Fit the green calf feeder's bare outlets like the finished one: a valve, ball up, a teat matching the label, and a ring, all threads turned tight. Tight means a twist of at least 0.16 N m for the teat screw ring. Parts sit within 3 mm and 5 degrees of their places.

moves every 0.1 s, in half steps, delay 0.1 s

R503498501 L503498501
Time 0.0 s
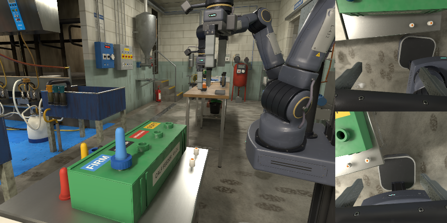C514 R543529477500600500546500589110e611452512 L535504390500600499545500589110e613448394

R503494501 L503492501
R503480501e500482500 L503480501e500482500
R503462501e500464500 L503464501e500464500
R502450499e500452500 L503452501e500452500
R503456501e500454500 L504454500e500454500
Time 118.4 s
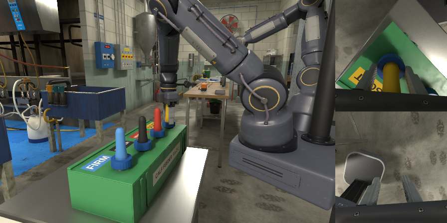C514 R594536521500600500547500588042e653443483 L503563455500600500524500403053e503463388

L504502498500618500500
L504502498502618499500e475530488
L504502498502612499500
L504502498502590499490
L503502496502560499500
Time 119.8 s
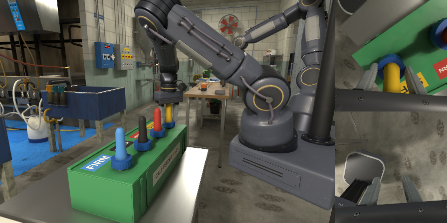C514 R594536521500600500547500588042e653443483 L503563455500600500414500448052e496471384

hold
hold
hold
hold
L503492496
L505476493
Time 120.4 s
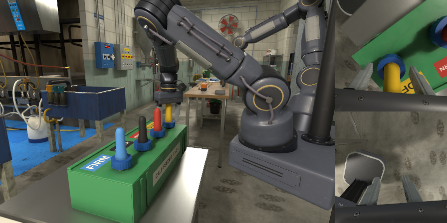C514 R594536521500600500547500588042e653443483 L503563455500600500413500451070e496471384

L515450485
L524428473500498500500e536458462
L534414463
L540410456500496500500
L541412455
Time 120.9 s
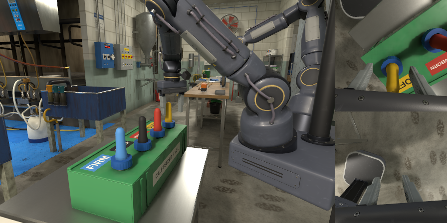C514 R594536521500600500547500588042e654443483 L507549450500600500414500450070e504462377

L541414455499496498500
L536428462
L528446471
L515468482
L507486492
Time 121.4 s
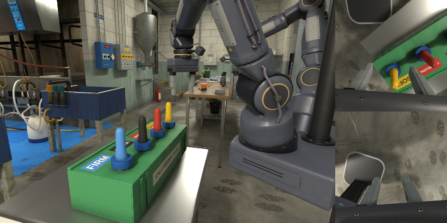C514 R594536521500600500547500588042e653443483 L516530440500600500415500448070e526447366

hold
hold
hold
hold
hold
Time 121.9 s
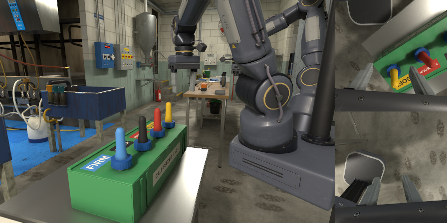C514 R594536521500600500547500588042e653443483 L517528439501600500415500448070e529446366

hold
hold
hold
hold
hold
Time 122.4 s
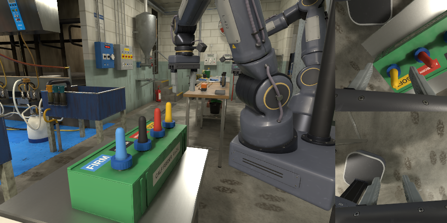C514 R594536521500600500547500588042e653443483 L517528439501600500415500448070e529446366

done
